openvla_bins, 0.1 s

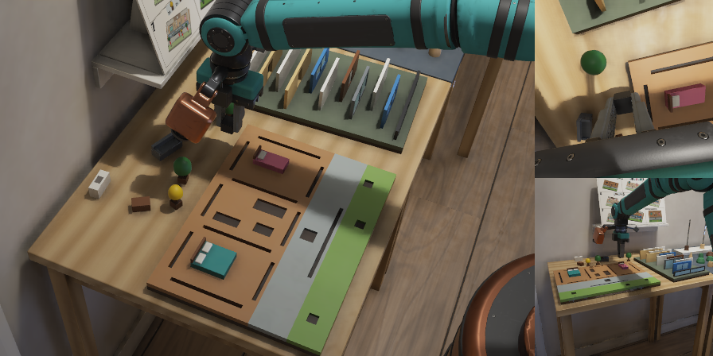R -71 -105 1424, -5 66 75, 92 32 -22, 23. Camera 1830, 5 -66 -75

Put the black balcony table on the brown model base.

138 138 118 128 128 128 0
